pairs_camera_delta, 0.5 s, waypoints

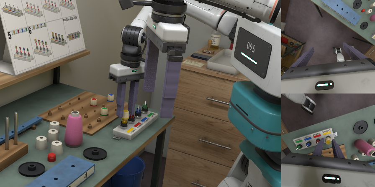R -50 61 1548, -10 93 36, -77 15 -62, 34. L 34 10 976, -11 93 36, -23 -37 90, 128. Camera 696, 11 -93 -36

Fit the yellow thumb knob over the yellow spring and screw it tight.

R: position x=+0 y=+0 z=+0 rotation rx=+6.6 ry=-58.0 rz=-22.1 | L: position x=+0 y=+0 z=+0
